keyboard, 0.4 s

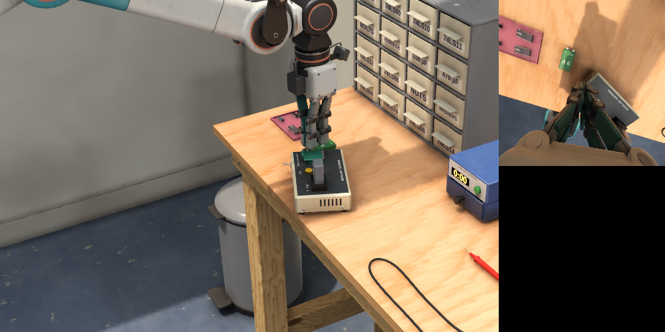R 71 794 1377, 0 100 0, 53 0 -85, 2. Camera 869, -4 53 85, 100 7 0

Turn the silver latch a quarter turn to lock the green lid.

> a3 w3 q17 x2
